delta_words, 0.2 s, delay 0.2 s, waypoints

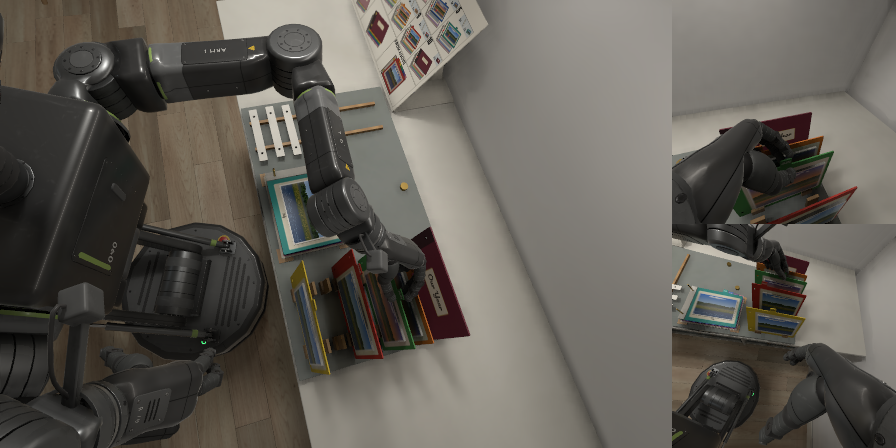R -177 489 -20, -41 88 26, 89 44 -9, 96, tips 15 -12 123, 23 106 124, 6 106 125, -10 40 66, -22 39 60. L 172 614 80, 11 79 -60, -96 -6 -26, 13, tips 15 -33 125, 23 -61 126, 6 -60 125, -10 -40 66, -22 -39 59. Base. Camera 1592, 9 94 32, 100 -9 0

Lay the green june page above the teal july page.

R right 0 tipaway 0t500500500m500500500r500500501l501500500 L left 4 down 2 away 2 tipnear 1 tipleft 3 close 1t500499499i500500499m500501500r500500499l500500500 B500500500
